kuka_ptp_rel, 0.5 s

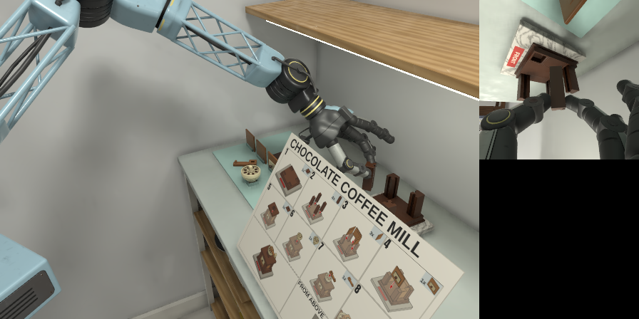R joints -7 56 -46 89 -11 24 -1, 771 -478 931, 9 -70 -71, 99 -4 16, 16, tips 0 -23 175, 30 95 176, 0 17 177, -30 95 176. Torso joints 472. Base. Camera -17 -640 1438, 71 47 -52, 51 -85 -8

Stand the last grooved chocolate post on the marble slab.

PTP_REL {A1 0.27, A2 5.58, A3 -2.47, A4 -9.48, A5 4.45, A6 17.43, A7 8.84}
GRIP(1.6)
